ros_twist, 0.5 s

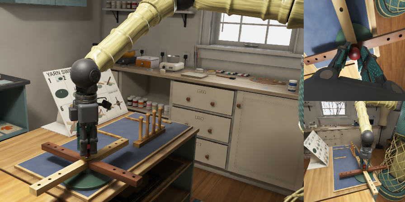R 783 104 120, 1 0 -100, -64 77 -1, 30. Base. Camera 376 868 525, 25 -93 -28, -96 -27 4

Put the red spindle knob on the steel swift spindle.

twist: {linear: {x: 0.001, y: 0.000, z: -0.007}, angular: {x: 0.00, y: 0.00, z: 0.00}}
gripper: {position: 0.023}
cmd_vel: {linear: {x: 0.000, y: 0.000}, angular: {z: 0.000}}
